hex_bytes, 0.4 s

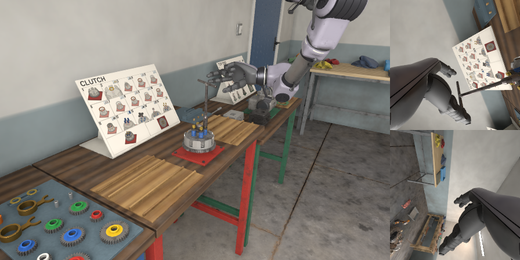R 735 -16 1679, 80 45 -39, 51 -16 85, 96, tips 15 -12 123, 26 105 124, 5 106 125, -16 106 122, -40 102 103. L 85 231 933, -91 19 -37, 39 15 -91, 96, tips 15 11 123, 26 -101 126, 5 -106 125, -11 -40 66, -27 -38 59. Base. Camera 492, 1 40 92, 100 -2 0

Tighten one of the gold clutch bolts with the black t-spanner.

80080080080080080000080080080080080080080080080080080080080080080087B6306EB788AC57E12537FF76F80D7FD84F81880086D7FE800800800800800800800800800
